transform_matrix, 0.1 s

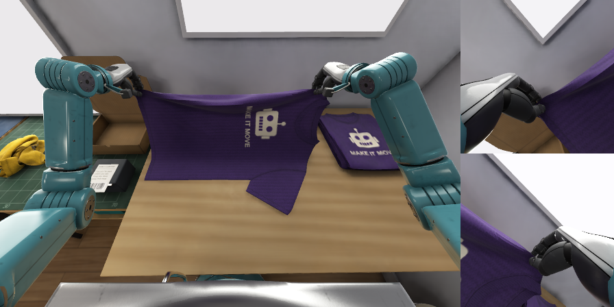R 664 -301 251, 42 0 -91, 91 1 42, 0, tips 18 45 121, 22 60 126, 4 58 125. L 658 315 249, 41 0 -91, -91 0 -41, 0, tips 17 -43 122, 21 -59 125, 4 -56 124. Base. Head 0 52. Camera 167 0 537, 62 0 -79, 0 -100 0
right matrix: -0.006 0.906 0.423 0.664 1.000 0.006 0.002 -0.301 0.000 0.423 -0.906 0.251; gripper: 0.000; thumb: 0.018 0.045 0.121; index: 0.022 0.060 0.126; middle: 0.004 0.058 0.125
left matrix: 0.004 -0.910 0.414 0.658 -1.000 -0.004 0.000 0.315 0.002 -0.414 -0.910 0.249; gripper: 0.000; thumb: 0.017 -0.043 0.122; index: 0.021 -0.059 0.125; middle: 0.004 -0.056 0.124
base: 0.000 0.000 0.000
head: 0.000 0.908

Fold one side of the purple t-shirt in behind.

right matrix: -0.006 0.903 0.430 0.664 1.000 0.006 0.002 -0.302 0.000 0.430 -0.903 0.254; thumb: 0.021 0.074 0.104; index: 0.019 0.033 0.112; middle: 0.005 0.044 0.118
left matrix: 0.012 -0.907 0.422 0.658 -1.000 -0.012 0.004 0.315 0.002 -0.422 -0.907 0.252; thumb: 0.020 -0.073 0.104; index: 0.020 -0.032 0.112; middle: 0.005 -0.045 0.118
